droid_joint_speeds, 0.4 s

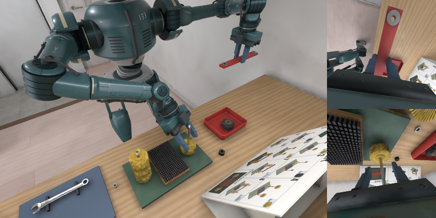R joints 92 17 -114 101 -133 52 -103, 511 30 88, 54 28 -79, -48 88 -1, 57. L joints 96 89 -83 118 -84 102 123, 337 413 227, -1 0 -100, 100 6 -1, 28. Torso joints 372. Base. Camera 804 -205 571, -68 32 -66, 48 88 -6

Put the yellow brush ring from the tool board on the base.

[0.19, -0.29, 0.17, -0.57, 0.55, -0.06, -0.49, 0.63, 0.00, 0.00, 0.00, 0.00, 0.00, 0.00, 0.00, 1.00, 0.000, 0.000, 0.000, 0.000]
